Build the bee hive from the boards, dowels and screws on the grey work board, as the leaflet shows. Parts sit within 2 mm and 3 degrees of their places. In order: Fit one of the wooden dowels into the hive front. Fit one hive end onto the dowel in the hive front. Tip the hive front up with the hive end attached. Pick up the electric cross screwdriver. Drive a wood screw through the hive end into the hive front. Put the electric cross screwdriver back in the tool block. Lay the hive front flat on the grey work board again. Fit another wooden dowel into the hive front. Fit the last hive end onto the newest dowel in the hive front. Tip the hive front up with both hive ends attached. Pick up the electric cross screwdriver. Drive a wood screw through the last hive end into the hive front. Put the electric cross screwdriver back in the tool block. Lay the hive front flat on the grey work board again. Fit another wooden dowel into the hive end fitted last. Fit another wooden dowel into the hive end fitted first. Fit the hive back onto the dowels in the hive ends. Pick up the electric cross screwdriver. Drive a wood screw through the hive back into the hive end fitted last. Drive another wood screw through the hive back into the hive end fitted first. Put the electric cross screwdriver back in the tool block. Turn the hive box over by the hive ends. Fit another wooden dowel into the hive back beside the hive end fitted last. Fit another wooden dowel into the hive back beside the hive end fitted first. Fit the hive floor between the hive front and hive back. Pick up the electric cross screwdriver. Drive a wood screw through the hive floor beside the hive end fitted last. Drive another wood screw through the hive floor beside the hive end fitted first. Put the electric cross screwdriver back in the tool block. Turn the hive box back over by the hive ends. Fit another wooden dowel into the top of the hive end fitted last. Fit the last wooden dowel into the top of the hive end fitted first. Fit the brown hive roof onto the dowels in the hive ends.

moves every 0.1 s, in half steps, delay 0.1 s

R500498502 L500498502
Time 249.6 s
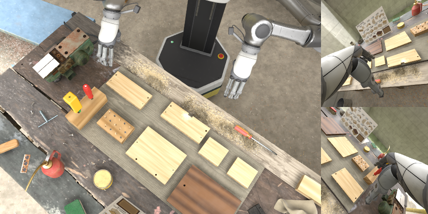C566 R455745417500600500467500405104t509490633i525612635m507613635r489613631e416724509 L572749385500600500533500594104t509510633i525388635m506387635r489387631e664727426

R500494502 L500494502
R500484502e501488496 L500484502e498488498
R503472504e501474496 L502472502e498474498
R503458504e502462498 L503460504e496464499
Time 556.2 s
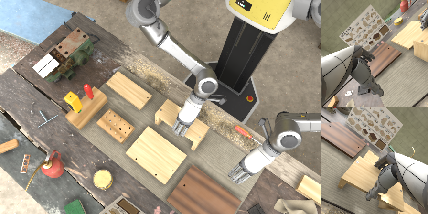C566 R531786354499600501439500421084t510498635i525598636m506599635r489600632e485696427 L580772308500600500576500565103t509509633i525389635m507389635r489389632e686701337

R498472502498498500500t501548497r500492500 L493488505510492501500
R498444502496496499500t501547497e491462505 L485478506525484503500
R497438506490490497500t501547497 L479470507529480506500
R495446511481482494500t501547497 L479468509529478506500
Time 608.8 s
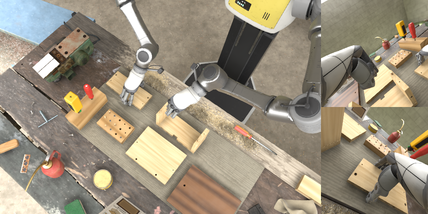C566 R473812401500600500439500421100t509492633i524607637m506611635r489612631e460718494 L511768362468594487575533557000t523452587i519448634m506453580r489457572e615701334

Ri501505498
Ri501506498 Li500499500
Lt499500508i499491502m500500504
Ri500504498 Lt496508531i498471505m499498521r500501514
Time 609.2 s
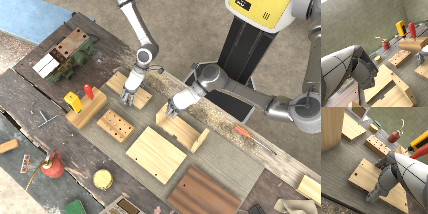C566 R473812401500600500439500421101t509492633i525608636m506611635r489612631e460718494 L511768362468594487575533557000t522452587i519449634m506453581r489457572e615701334

Ri500503499 Lt490533546i503451503m499477544r499491539
Lt488552537i504453500m500443548r498452557
Ri500503499 Lt491547517i506466496m501440532r498433544
Lt495529501i504479496m501458510r501442519
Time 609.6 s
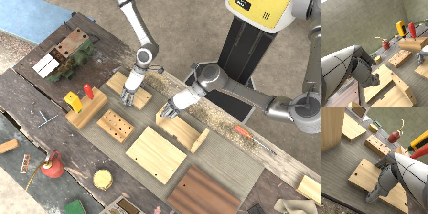C566 R473812401500600500439500421101t509492633i525608636m506611635r489612631e460718494 L511768362468594487575533557064t512491635i521404639m506417632r488433625e615701334

Lt498512498i503488497m501482500r501474501
Lr501490498
Rt501504500m500498500r500498500 Lt500501500i501500500m500499500r500497499
Rt501507500i500500499m500494500r500495500 Lt500499500
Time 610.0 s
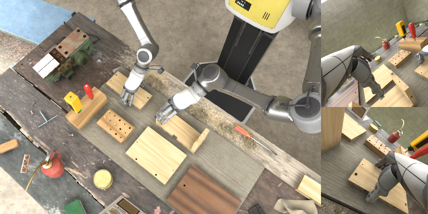C566 R473812401500600500439500421100t509492633i524607636m506611635r489612631e460718494 L511768362468594487575533557104t509510633i524388635m507388635r489389631e615701334

Ri500500499r500495500
Rt501507500i500502499m500494500r500495500 Lm500501500
Rt500502500i501507498m500494500r500495500
Rm500495500r500495500
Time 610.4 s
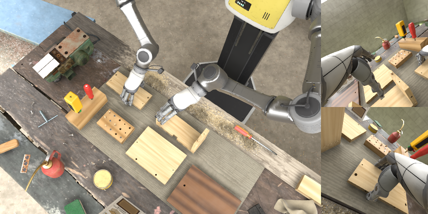C566 R473812401500600500439500421089t510499633i524606637m506604635r489606631e460718494 L511768362468594487575533557104t509509633i525389635m507389635r489388631e615701334

Rt500503501m500499501r500498500
Rt501521501i500493502m500495501
Rt503540497i499481504m500489500
Rt504552491i498474503m500484498r500492501
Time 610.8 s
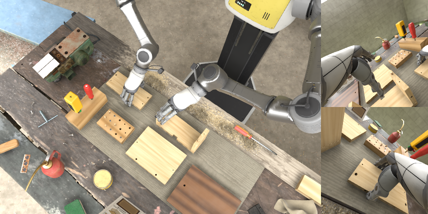C566 R473812401500600500439500421089t510501634i525609636m506603636r489603631e460718494 L511768362468594487575533557104t509509633i525389635m507389635r489388631e615701334

R502494500t503549491m500482498 L504496499502500500500
R502470500t503548491m500481498r500490501e493476495 L509488493514494502500
R504442499496498501500t503548491e490462501 L512480484529488502500
R515432494488492502500t503548491 L516476480533484502500
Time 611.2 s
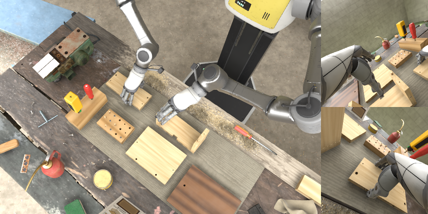C566 R473808401500600499439500421084t511504634i524604637m506603635r489603631e459713495 L512767361468594493573529562103t509509633i525389635m507389635r489388631e619700332

R524436487480484501500t503549491 L516474482533484502500
R526448484474478501500t503549491 L516476482534484502500
R526458482472476502500t503549491i499479503 L516476480534484502500
R528462482472476500500t503549491 L514478480533484502500e533480492
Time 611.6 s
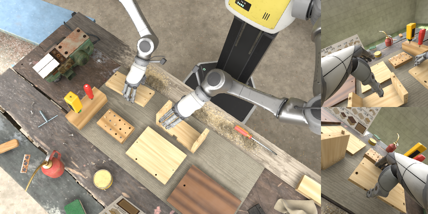C566 R477795397500599484449486415084t511504634i524604637m506603635r489603631e459712502 L515762358467593514565512575103t509509633i525389635m507389635r489388631e627697330

R528462482472478500500t503548491e508520531 L514478482533486502500e529480492
R528462484470478500500t502549491m500482499r500492500e510522531 L516476482534486502500e532484496
R530462482470476500500t502549491e514532530 L518476482533484502500e530484496
R530466484470476500500t502549491e516544532 L516480482533484502500e528488498
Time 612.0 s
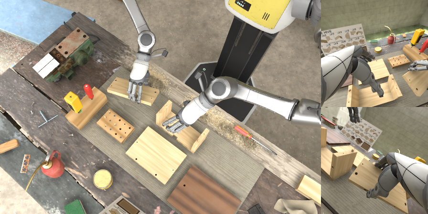C566 R483787392504593463464467413085t511503634i525605637m506603635r489603631e461717510 L517757354463587533555492583103t509509633i525389635m507389635r489388631e634693329

R528464482470476500500t502549491r500491501e522556531 L516478482533484502500e528486496
R528466480472476500500t502549491 L516478482534484502500e526486497
R528464480470476500500t502549491 L516480482534484502500e524486497
R528464480470476500500t502550491r501492500 L516478482533484502500e524486497
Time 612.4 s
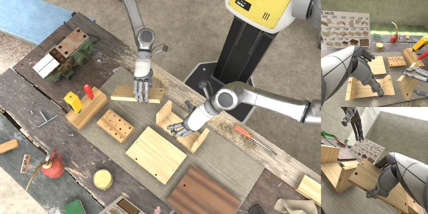C566 R489780388511585448478451416085t511503634i525605637m506603636r489603632e464725515 L519753351457577548546473584103t509509633i525389635m507389635r489388631e639691328

R526466482472478502500t502550491 L516478484533486502500e522484499
R526468482472478502500t502550491e600646505 L516480484533486502500e522484499
R524466483470478500500t502550491e611640485 L516480482533484502500e520486499
R522468483470480500500t502550491 L516480482533484502500e520486499
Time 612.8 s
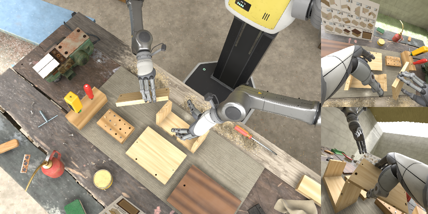C566 R495772383521572434494433426085t511503634i525605637m506602636r489603631e479751520 L522749348450563560537453580103t509509633i525389635m507389635r489388631e645688328

R526466480470478500500t502550491e579584453 L516482484533486502500
R525464479470478500500t502550491e555562444 L516480484533486502500
R525466479472478500500t502550491i499479503e541546442 L516482486534484502500
R525464479472478500500t502550491r500491501 L514478486534484502500
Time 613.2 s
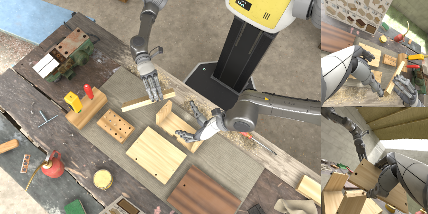C566 R501763378535554423506417444085t511503634i525605637m506602636r489602631e500773510 L525743344441543568528432568103t509509633i525389635m507389635r489388631e651685328

R527464478472476500500t502550491 L515480488533486502500
R527462478470476502500t502550491 L517480488533486502500
R525464479470478502500t502550491r500492500 L517480488533486502500
R525464479472478500500t501550491 L515480488532484500500
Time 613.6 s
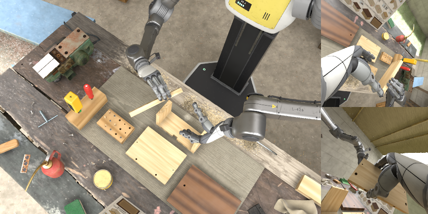C566 R507755373548537421515407466085t511503634i525605637m506602636r489602632e505777496 L527738341432524569523417551103t509509633i525389635m507389635r489388631e656686329

R525464479472478500500t501550491 L515482488532484500500
R525464477472478502500t501550491r500491501 L515482490534486502500
R525464477472476502500t501550491 L513482490533486502500
R525464477472476502500t501550491 L509484493522490501500
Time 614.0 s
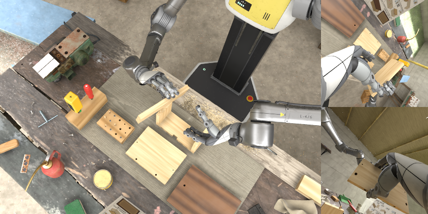C566 R513747368562520424519402490085t511503634i525605637m506602636r489602631e506775481 L530734337424506564518406530103t509509633i525389635m507389635r489388631e660689329

R525464477472476502500t501550491r500492501 L506490497512494502500
R525464479472478502500t501550491 L502494502506498501500
R523466479474478501500t501550491
R518474484482484500500t501550491 L501498504
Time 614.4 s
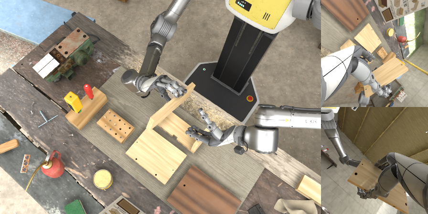C566 R518740363573506432519403511085t511503634i525605637m506602636r489603632e507772469 L531732336421500561518404522103t509509633i525389635m507389635r489388631e662689329

R511482492490490501500t501550491
R506490499t501550491
Rt501550491
R499498504498500500500t501550491
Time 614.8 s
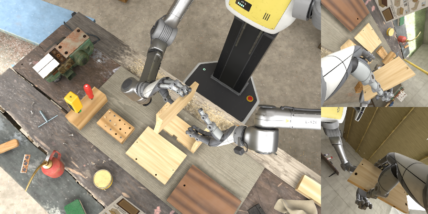C566 R521736360579501438518404522085t511503634i525605637m506602636r489603632e506768461 L531732336421500562518404522103t509509633i525389635m507389635r489388631e662689329

Rt501550491
R500498502t501550491
Rt501550491
Rt501550491
R501498506t501550491 L499498506
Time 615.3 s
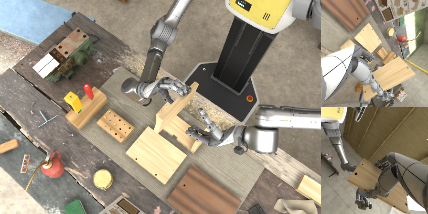C566 R521736360579500438518404523085t511503634i525605637m506602636r489603632e506768460 L531732336421500562518404522103t509509633i525389635m507389635r489388631e662689329

R499498506t501550491 L497498508
Rt501550491
R499498504t500550491
Rt500550491
